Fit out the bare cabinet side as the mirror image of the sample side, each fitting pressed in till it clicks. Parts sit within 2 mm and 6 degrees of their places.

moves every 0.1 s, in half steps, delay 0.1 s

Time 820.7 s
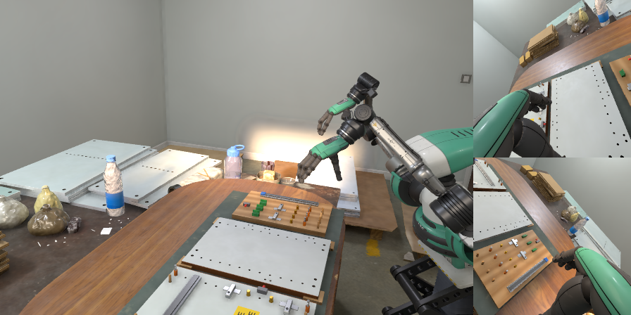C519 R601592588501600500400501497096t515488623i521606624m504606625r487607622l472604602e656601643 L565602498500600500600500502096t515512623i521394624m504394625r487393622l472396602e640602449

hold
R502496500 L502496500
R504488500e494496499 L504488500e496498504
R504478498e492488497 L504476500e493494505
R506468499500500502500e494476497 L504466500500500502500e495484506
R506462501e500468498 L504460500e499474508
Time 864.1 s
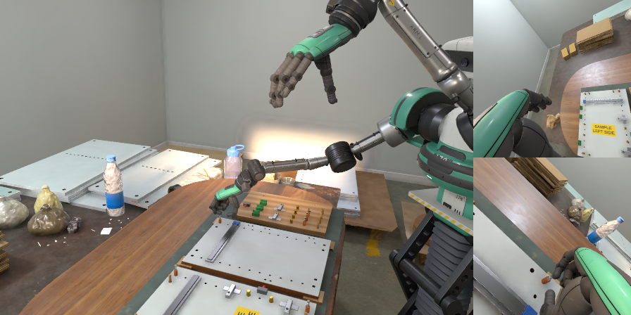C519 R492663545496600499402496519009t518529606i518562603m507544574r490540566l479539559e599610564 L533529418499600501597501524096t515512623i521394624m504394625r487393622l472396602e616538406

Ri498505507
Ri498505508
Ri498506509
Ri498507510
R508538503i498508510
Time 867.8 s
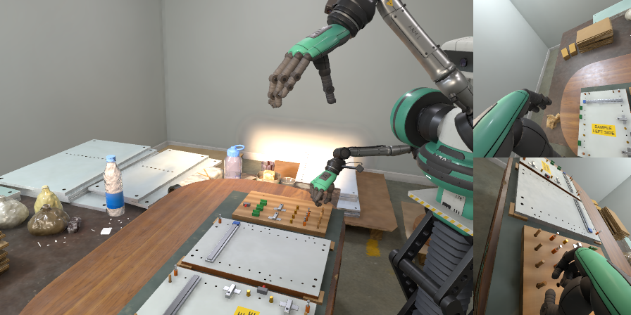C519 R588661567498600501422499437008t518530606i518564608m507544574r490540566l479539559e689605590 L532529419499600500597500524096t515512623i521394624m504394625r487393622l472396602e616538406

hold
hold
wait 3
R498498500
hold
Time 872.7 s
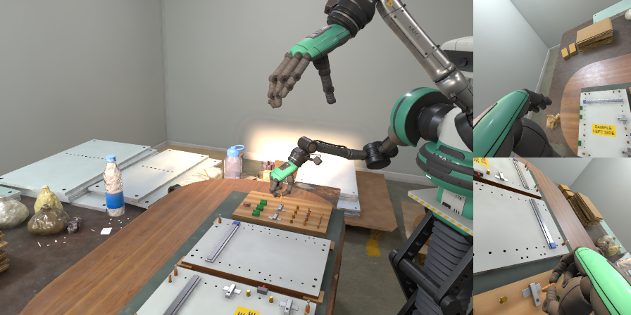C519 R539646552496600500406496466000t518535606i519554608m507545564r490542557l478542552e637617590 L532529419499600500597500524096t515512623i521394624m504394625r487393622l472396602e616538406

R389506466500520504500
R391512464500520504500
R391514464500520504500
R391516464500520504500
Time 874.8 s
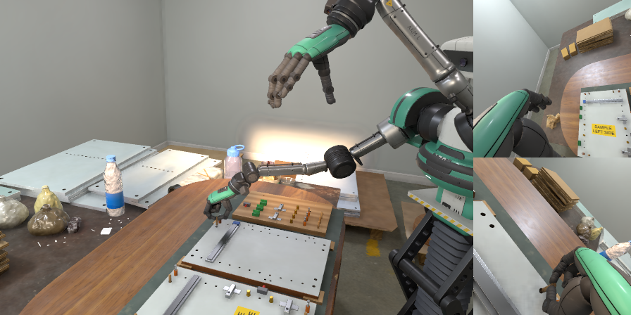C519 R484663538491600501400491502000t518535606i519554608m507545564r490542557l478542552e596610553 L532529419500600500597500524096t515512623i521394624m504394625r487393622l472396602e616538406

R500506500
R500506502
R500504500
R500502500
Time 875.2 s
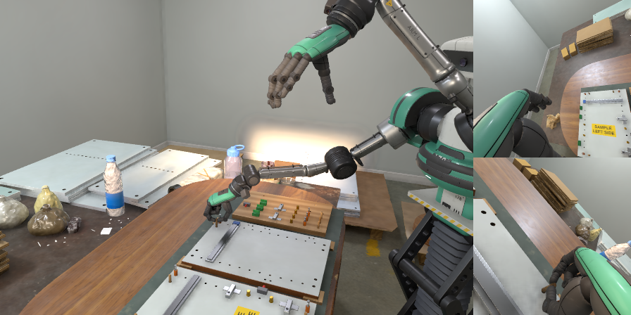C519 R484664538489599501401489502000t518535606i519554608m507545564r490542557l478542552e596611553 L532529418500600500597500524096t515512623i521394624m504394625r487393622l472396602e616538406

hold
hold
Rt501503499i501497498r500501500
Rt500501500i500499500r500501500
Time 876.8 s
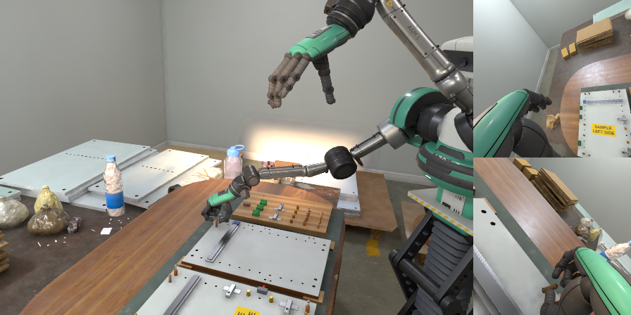C519 R484663538489599501401489502009t518530606i518564608m506544573r490541563l478540558e597611553 L532529418500600500597500524096t515512623i521394624m504394625r487393622l472396602e616538406

R504476500500500498500r500500502l500500501
R510482501499500494500l500499501
R518492504497502490500r500500502
R522498504497502486500
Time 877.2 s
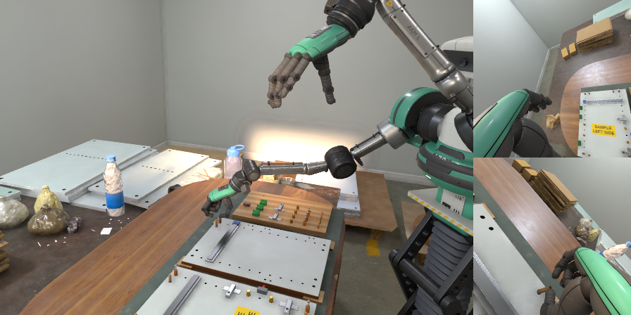C519 R486659538492600501400492502009t518530606i518564608m506544574r490541565l479539559e597611554 L532529418500600500597500524096t515512623i521394624m504394625r487393622l472396602e616538406

R522498502497500488500
R514498501499498492500
hold
R500498500
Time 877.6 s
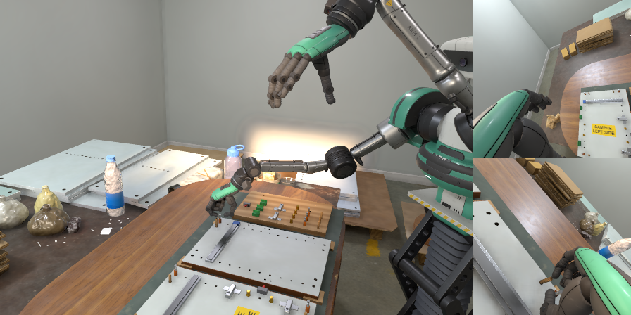C519 R489659538499600500400499502009t518530606i518564608m506544574r490541566l479539559e597611555 L532529419500600500597500524096t515512623i521394624m504394625r487393622l472396602e616538406

hold
hold
R500504502
R500508504500502502500
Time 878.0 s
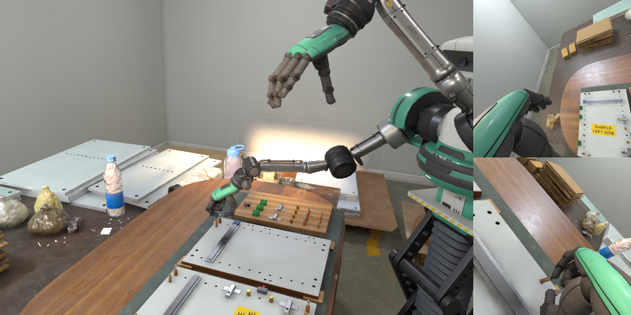C519 R489659538499600500400499502009t518530606i518564608m506544574r490541566l479539559e597611555 L532529418500600500597500524096t515512623i521394624m504394625r487393622l472396602e616538406

R500508504
R502508502
R500510500
R500514498
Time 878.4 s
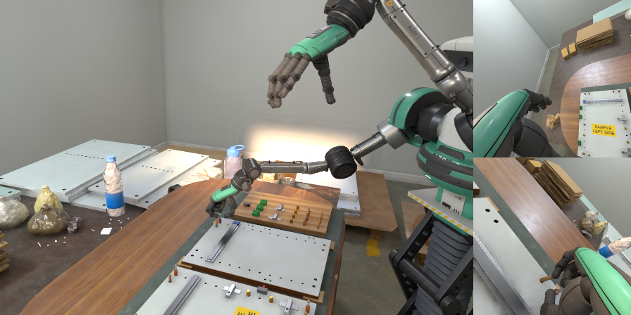C519 R489661539498600500400498503008t518530606i518564607m506544574r490541566l479539559e598611555 L532529419500600500597500524096t515512623i521394624m504394625r487393622l472396602e616538406

R500516498
R502522500
R504528500i499501502
R504534500i499501503
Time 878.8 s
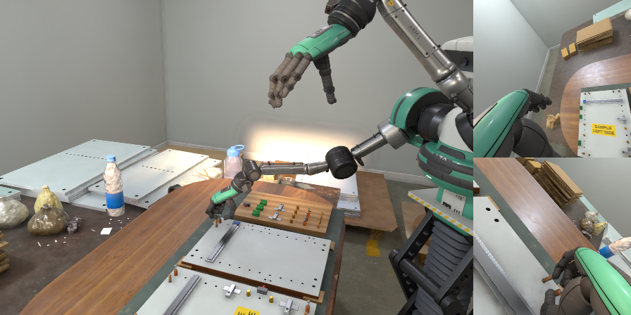C519 R489663539497600499400497503007t518530606i518562605m506544574r490541566l479539559e597611554 L532529418499600501597501524096t515512623i521394624m504394625r487393622l472396602e616538406

R504536500i499502504
R506538503i499504506
R506538503503500494500i498506507
Ri498508508
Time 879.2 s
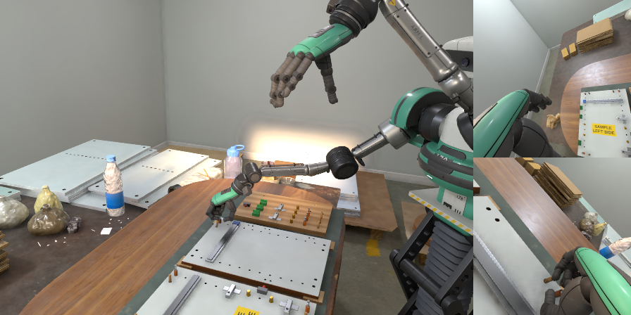C519 R488664538495600499400495503006t518530606i519559603m506544574r490541566l479539559e597611554 L533529418499600501597501524096t515512623i521394624m504394625r487393622l472396602e616538406

Ri497509509
R508536505i497510509
Ri497512510
Ri497513510
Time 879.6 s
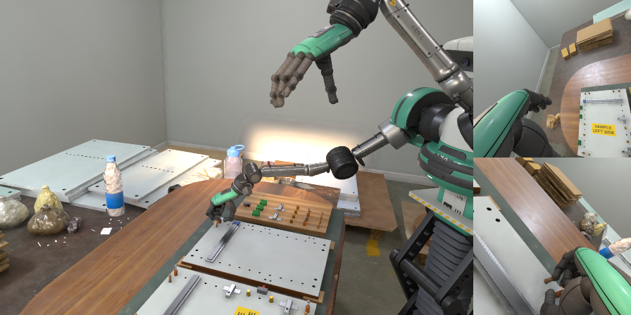C519 R488664538495600499400495503006t518530606i519559604m506544574r490541566l479539559e597612554 L533529418499600501597501524096t515512623i521394624m504394625r487393622l472396602e616538406

Ri497513511
Ri497513510
hold
Ri497510507
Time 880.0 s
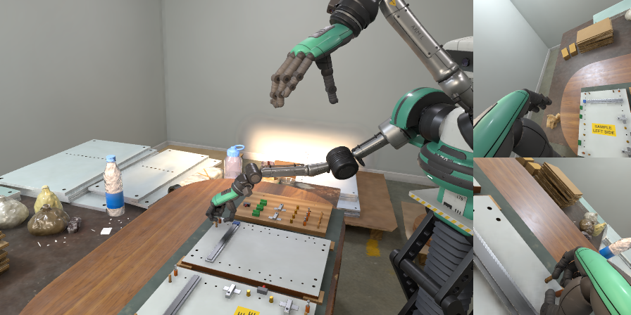C519 R488664538495600499400495503008t518530606i518563608m506544574r490541566l479539559e597612554 L533529418499600501597501524096t515512623i521394624m504394625r487393622l472396602e616538406

hold
hold
Ri497510507
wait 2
R504522504
R502510504
R500502502
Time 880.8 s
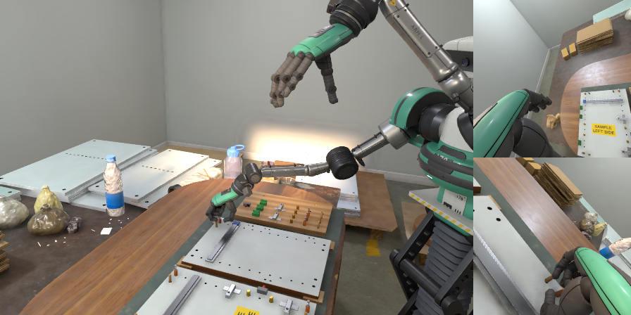C519 R489664538496600499400496503009t518530606i517564609m506544574r490541566l479539559e597612554 L533529418499600501597501524096t515512623i521394624m504394625r487393622l472396602e616538406

R498496502
R498496502
R498492502i499506502
R500486500i500502499
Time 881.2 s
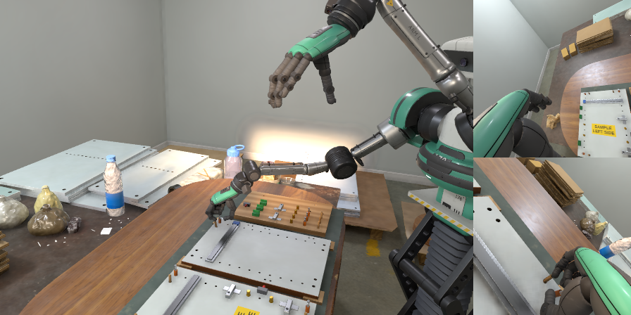C519 R488663538498600500400498503012t518530606i516572614m506544574r490541566l479539559e597611554 L532529419499600500597500524096t515512623i521394624m504394625r487393622l472396602e616538406

R500472500i501494495
R500456500i502492495
R500444500
R500440500i501496498
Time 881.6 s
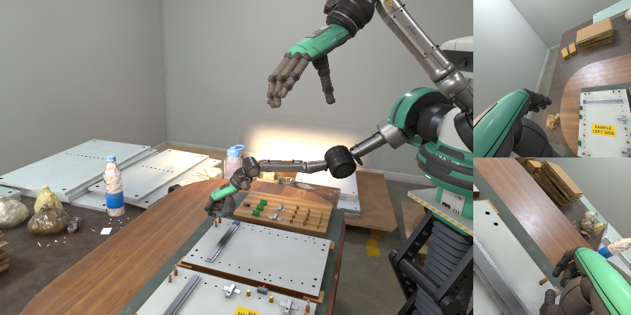C519 R488656538498600500400498503010t518530606i517566609m506544574r490541566l479539559e597610555 L532529419500600500597500524096t515512623i521394624m504394625r487393622l472396602e616538406

R500448502
R500468500
hold
hold
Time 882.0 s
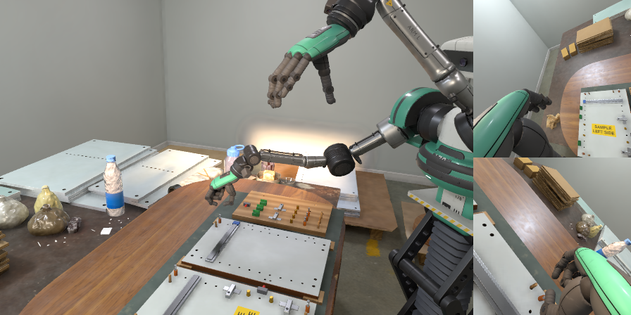C519 R489648538498600500400498503008t518530606i518564608m506544574r490541566l479539559e596609556 L532529419500600500597500524096t515512623i521394624m504394625r487393622l472396602e616538406

R500500500
hold
B500502497
B501507489
B502515476
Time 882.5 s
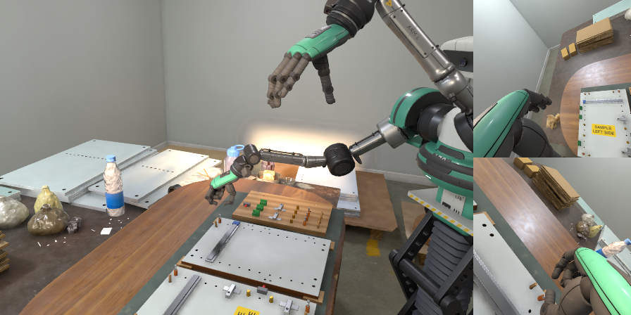C519 R489648540498600500400498504008t518530606i518564608m506544574r490541566l479539559e597609556 L531529420500600500597500523096t515512623i521394624m504394625r487393622l472396602e615538406

B503523463
B504530451
B505537440
R500498496 B506542431
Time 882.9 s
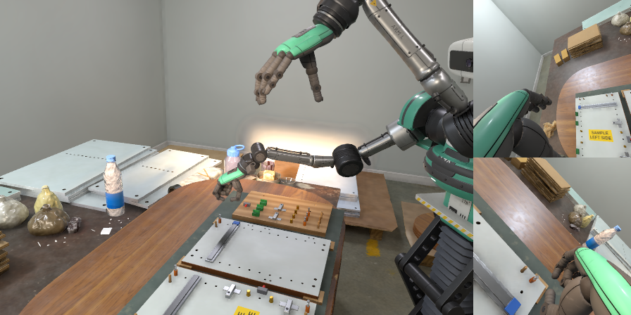C519 R496648549498600500401498514008t518530606i518564608m506544574r490541566l479539559e603609554 L526529425500600500599500512096t515512623i521394624m504394625r487393622l472396602e609538403

B507546424
B507548420
B508550418
B508550418
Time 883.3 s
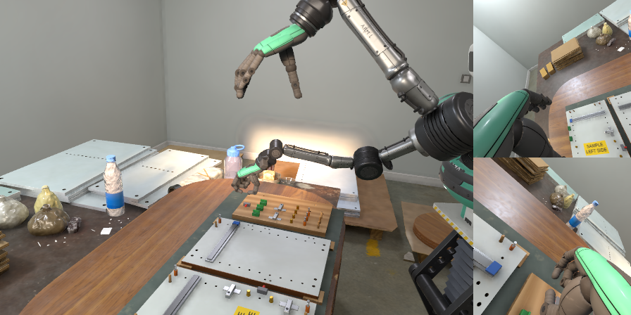C519 R514648565498600501406498535008t518530606i518564608m506544574r490541566l479539559e619609548 L517529438500600501600500491096t515512623i521394624m504394625r487393622l472396602e594538399

B508549419
B507546424
B506543431
B505537439
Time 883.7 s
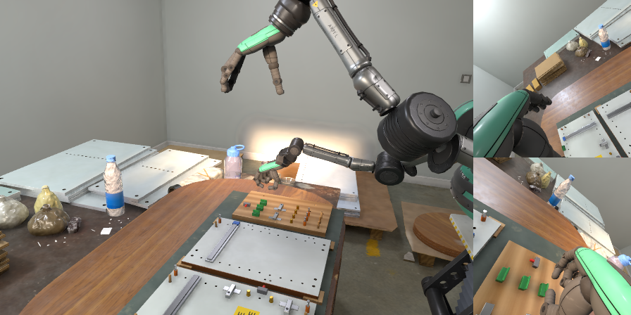C519 R535647577499600501416498555008t518530606i518564608m506544574r490541566l479539559e635609537 L510529452500600501595500469096t515512623i521394624m504394625r487393622l472396602e576538398

B504531449
B503523461
B502516474
B501508487
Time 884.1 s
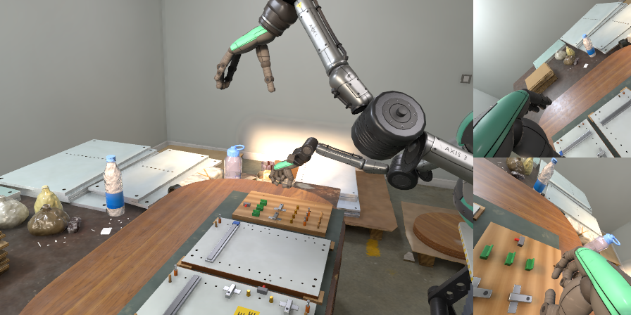C519 R550648582499600501425498566008t518530606i518564608m506544574r490541566l479539559e644609528 L507530462500600501590500456096t515512623i521394624m504394625r487393622l472396602e564538400

hold
hold
R512504497500492500500i500501500
R521508492500482500500
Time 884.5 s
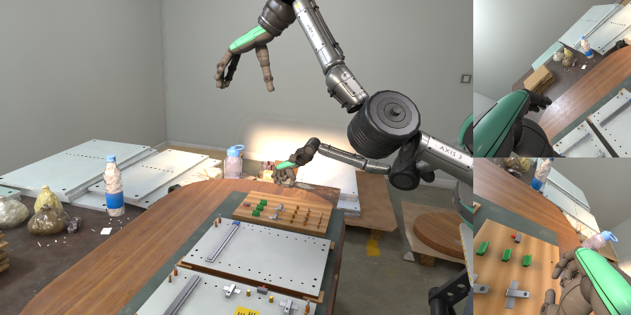C519 R551648583499600501424498565008t518530606i518564608m506544574r490541566l479539559e645609527 L507529464500600501590500455096t515512623i521394624m504394625r487393622l472396602e563538400

R536512486500472500500
R544516483498464500500
R548524481498460502500
R546530485498460502500
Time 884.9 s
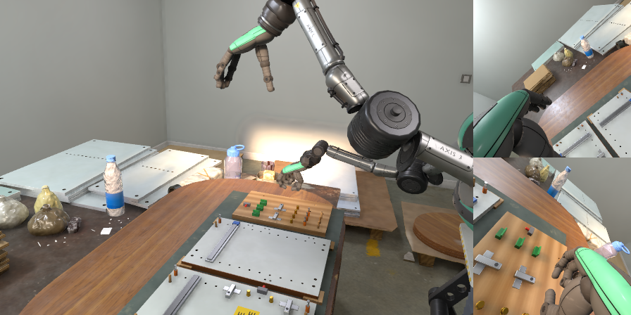C519 R559651579498600501411498546009t518530606i518565608m506544574r490541566l479539559e655614529 L507530463500600501590500456096t515512623i521394624m504394625r487393622l472396602e563538400

R540540486498460500500
R529548489498462500500
R517546492498472500500i500499500
R506534497500484502500
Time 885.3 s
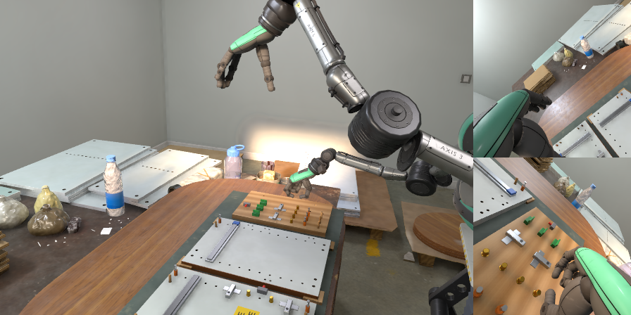C519 R565660577498600500403498522009t518530606i518565608m506544574r490541566l479539559e661615530 L507529463500600501590500455096t515512623i521394624m504394625r487393622l472396602e563538400

R500516500500492500500
R500506500
R500500500500500500500
hold
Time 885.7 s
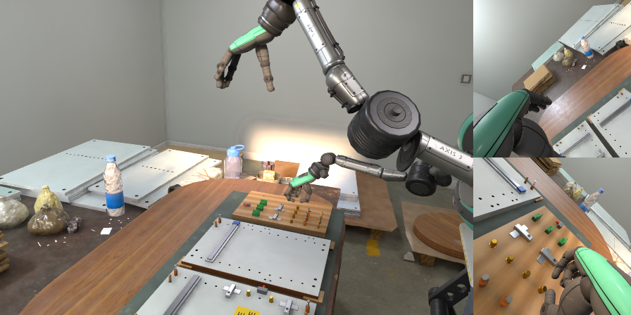C519 R565662577498600500402498519008t518530606i518564608m506544574r490541566l479539559e661615530 L507529463500600501590500455096t515512623i521394624m504394625r487393622l472396602e563538400

hold
R502506498
R504514498500500498500
R504522498
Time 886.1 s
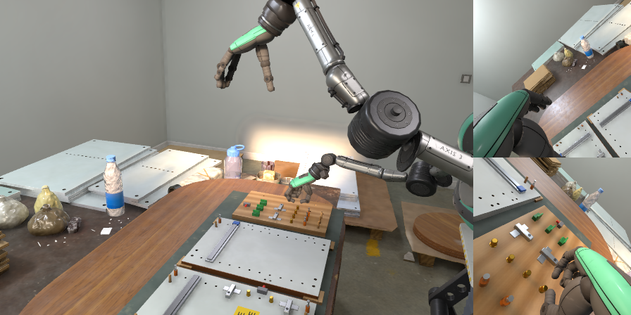C519 R566664577498600500402498519008t518530606i518564608m506544574r490541566l479539559e661616529 L507529463500600501590500455096t515512623i521394624m504394625r487393622l472396602e563538400

R502524498
R500522498
R500514500
R500506500
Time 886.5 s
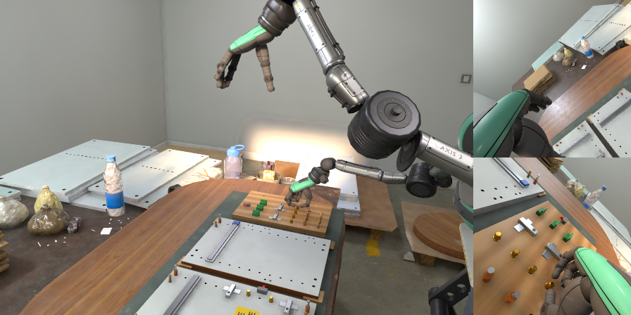C519 R566668577499600500402499519008t518530606i518564608m506544574r490541566l479539559e661616528 L507529463500600501590500455096t515512623i521394624m504394625r487393622l472396602e563538400

hold
hold
R500500500t500505500i500495500
hold
Ri500495500
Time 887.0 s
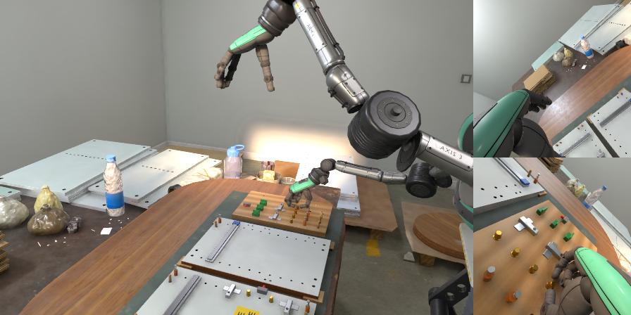C519 R566668577499600500402499519005t518532606i518562608m506544574r490541566l479539559e660616528 L507529463500600501590500455096t515512623i521394624m504394625r487393622l472396602e563538400

Ri501495500
Rt500501500i501495500
Rt500502500i501494499
Rt500499499i500498498
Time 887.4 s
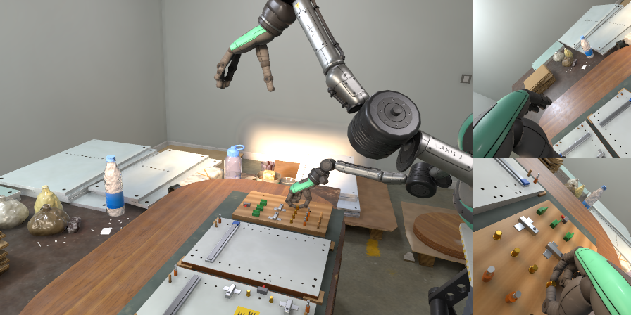C519 R566668577499600500402499519000t518535607i519557609m506544574r490541566l479539559e660616528 L507529463500600501590500455096t515512623i521394624m504394625r487393622l472396602e563538400

Rt500502498i500498497m500500497r500500497l500501498
Rl501500497
Rt501504498i501497499m500500497l501501497
Rm500500497r500500497l501501498
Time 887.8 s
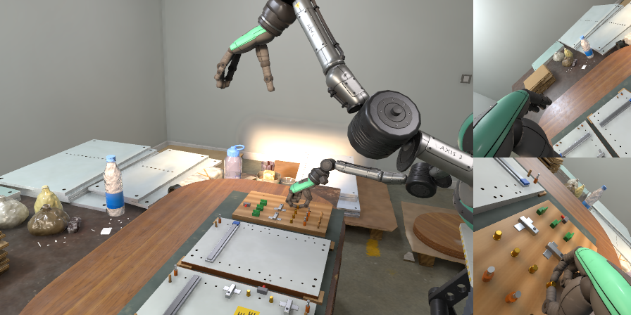C519 R566668577499600500402499519000t517535606i519556607m506544572r490541564l479539558e660616528 L507529463500600501590500455096t515512623i521394624m504394625r487393622l472396602e563538400

Rm500500497l500500498
Rt500503499m500500497r499500497l500500498
R500496500i500496498m500500497r499500497l500500498
R500488500
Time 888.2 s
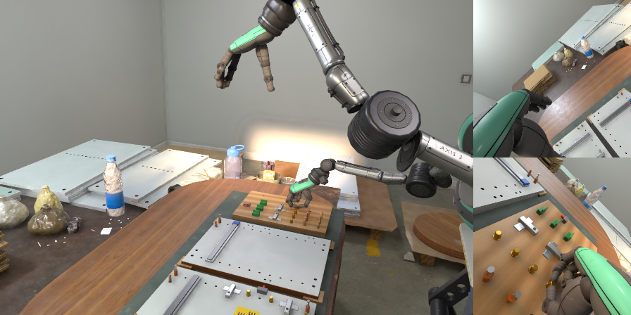C519 R566668577499600500402499519000t518535605i519556608m506544568r490540560l479540555e660616528 L507529463500600501590500455096t515512623i521394624m504394625r487393622l472396602e563538400

R500474500m500500497r500501498l500501498
R500452500
R499434494
R485432466502498502500
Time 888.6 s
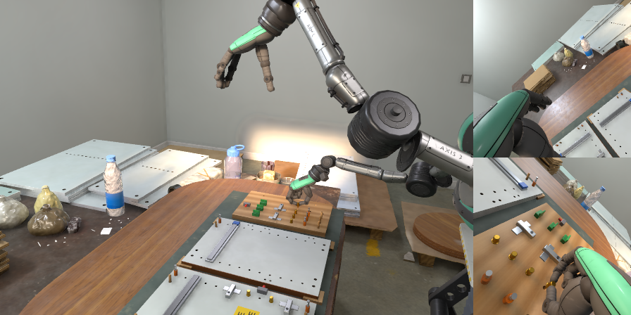C519 R566664577499600500402499519000t518535605i519556608m506544565r490541558l478541553e661616529 L507530463500600501590500455096t515512623i521394624m504394625r487393622l472396602e563538400

R471444435502496502500
R459462407500494502500
R456474401
R456484399500496500500
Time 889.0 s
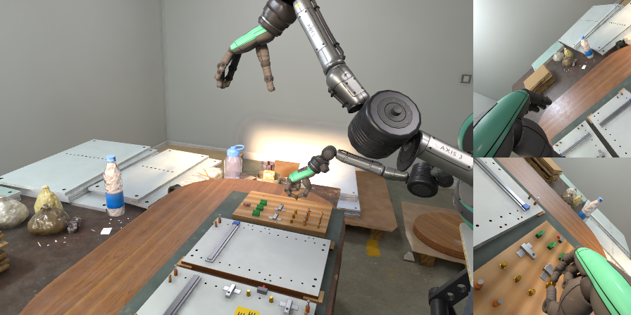C519 R560652563497600501401497517000t518535605i519556608m506544564r490541558l478541552e661618527 L507529463500600501590500455096t515512623i521394624m504394625r487393622l472396602e563538400

R456484399500494502500
R456484399500494502500
R456486399500494502500
R454490399500494502500
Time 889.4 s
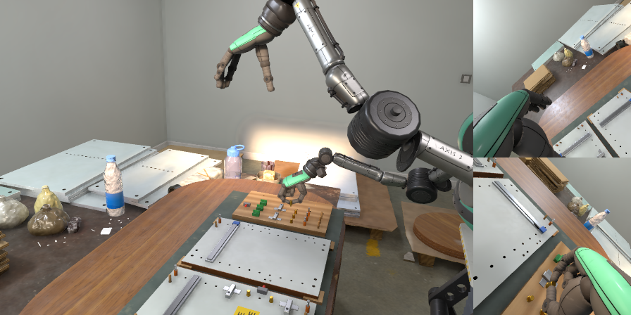C519 R551649543497600501401497513000t518535605i519556608m506544564r490541558l478541552e656620522 L507529463500600501590500455096t515512623i521394624m504394625r487393622l472396602e563538400

R455492397
R457496397500496502500
R457498397500494502500
R456504399502494502500
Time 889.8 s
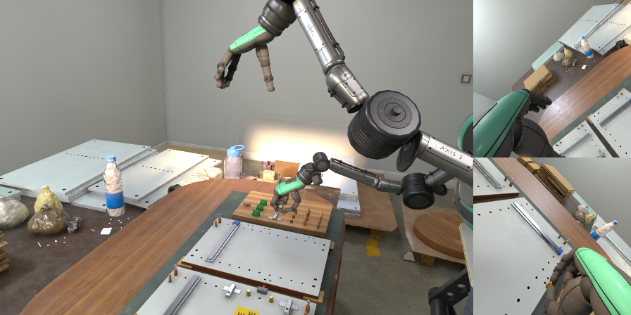C519 R542648522495600501401495510000t518535605i519556608m506544564r490541558l478541552e649622514 L507529463500600501590500456096t515512623i521394624m504394625r487393622l472396602e563538400

R456508399502494502500e463498468
R456510399e463486488
R456510399500496504500e460472502
R456512401500496504500e456474493
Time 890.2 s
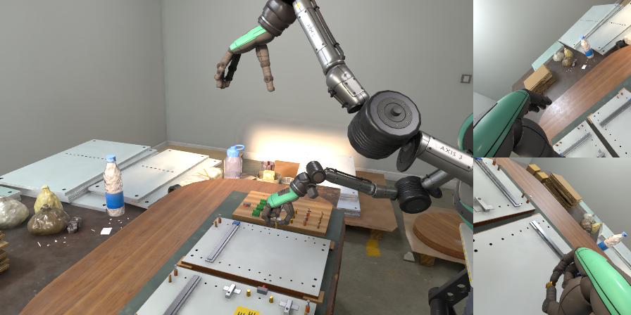C519 R534649504495600501400495507000t518535605i519556608m506544564r490541558l478541552e643621510 L507529463500600501590500456096t515512623i521394624m504394625r487393622l472396602e563538400

R456514401500494504500e455482469
R458520401500494502500
R462526405
R471542429502496502500
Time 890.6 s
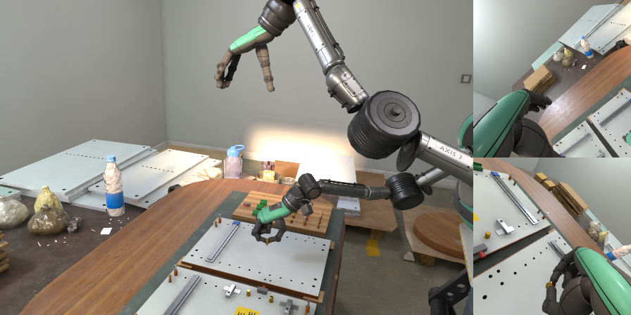C519 R524653481493600501400493503000t518535605i519556608m506544564r490541558l478541552e632616502 L507529463500600501590500455096t515512623i521394624m504394625r487393622l472396602e563538400

R482552458
R494548483
R500534496
R502518502
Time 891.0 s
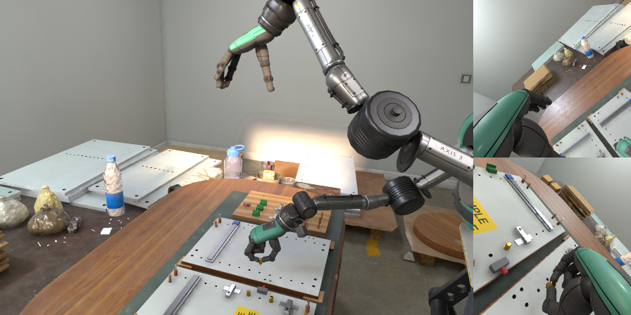C519 R521663473492600501400492502000t518535605i519556608m506544564r490541558l478541552e630617496 L507530463500600501590500455096t515512623i521394624m504394625r487393622l472396602e563538400

hold
hold
hold
R498508500496500500500
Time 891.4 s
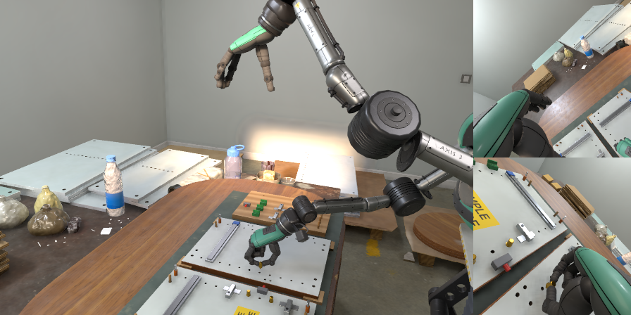C519 R521664474492600501400492502000t518535605i519556608m506544564r490541558l478541552e630617496 L507529463500600501590500455096t515512623i521394624m504394625r487393622l472396602e563538400

R498516500494500497500
R498516500
R498510500
R500506500
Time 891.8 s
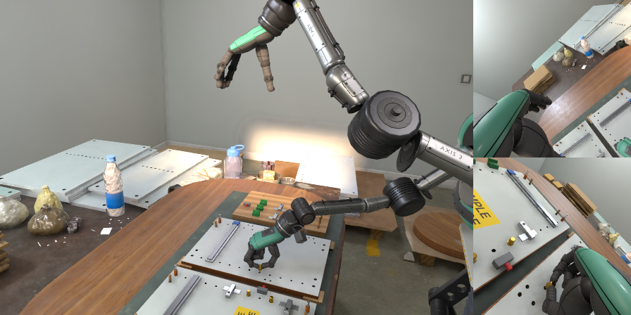C519 R520667474493600499400493502000t518535605i519556608m506544564r490541558l478541552e629617496 L507529463500600501590500455096t515512623i521394624m504394625r487393622l472396602e563538400

R500506500
hold
hold
hold
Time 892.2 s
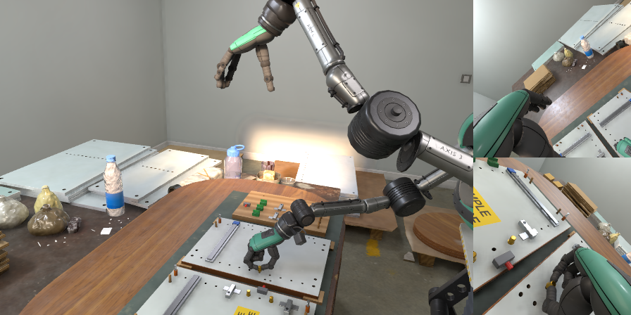C519 R520668474493600499400493502000t518535605i519556608m506544564r490541558l478541552e629617495 L507529463500600501590500455096t515512623i521394624m504394625r487393622l472396602e563538400

R502508500
R502516500
R504522502
R504524502
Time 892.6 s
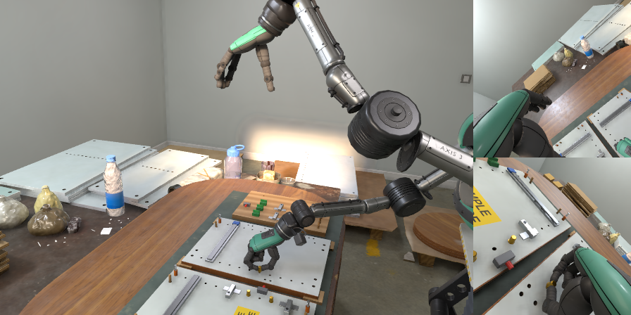C519 R520669474493600499400493502000t517535605i519556607m506544564r490541558l478541552e630617495 L507529463500600501590500455096t515512623i521394624m504394625r487393622l472396602e563538400

R506528503e502500504
R506532503e501498508
R508536505e501498508
R508538505e501500506
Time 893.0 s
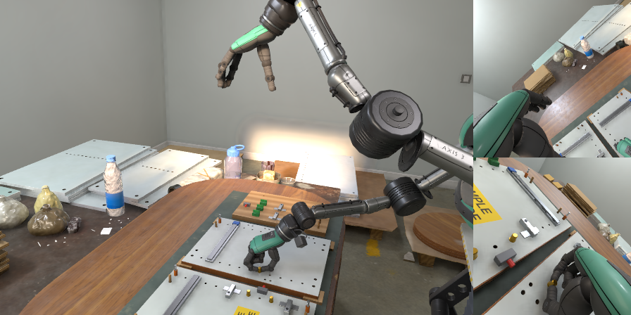C519 R520671474492600498400492502000t517536604i519557606m506544564r490541558l478541552e629616497 L508529463500600501590501455096t515512623i521394624m504394625r487393622l472396602e563538400

R508534505
hold
hold
hold
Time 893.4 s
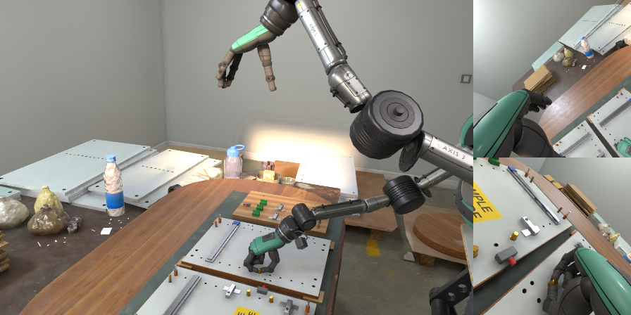C519 R521671474491600498400491502000t517536603i519557606m506544564r490541558l478541552e629616497 L508529463500600501590501456096t515512623i521394624m504394625r487393622l472396602e563538400

R504522504
R502512502
R500504502
R500500502i500496500r500501499
R500498502t500501499i500499499r500501500
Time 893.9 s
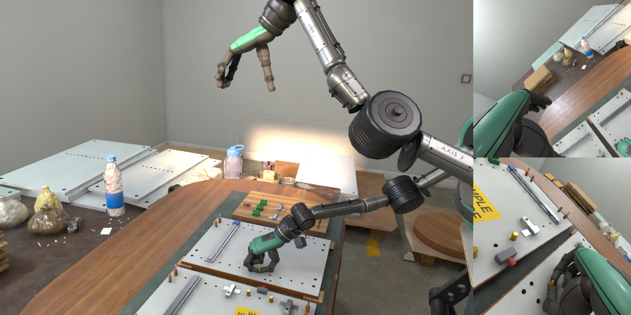C519 R520670474493600498400493502000t517536605i519556607m506544564r490541558l478541552e629616498 L507529463500600501590500456096t515512623i521394624m504394625r487393622l472396602e563538400

Rt500500499i500501499r500499500
Rt500499499i500502499r500499500
R500500500t500498500i500503500
Rt500497501i500503500
Rt500497500i500503500
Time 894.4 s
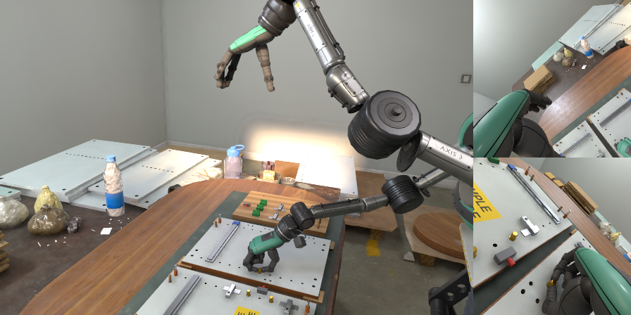C519 R520671474493600499400493502002t517534604i519559606m506544564r490541558l478541552e629616497 L507529463500600501590500455096t515512623i521394624m504394625r487393622l472396602e563538400

Rt500498500i499503500m500500503r500500502l500500502
Rt500498501i499503501m500500506r500498503
R500496500m500500506r500499505l501497503
R500490500m500500506r500500504l501498503
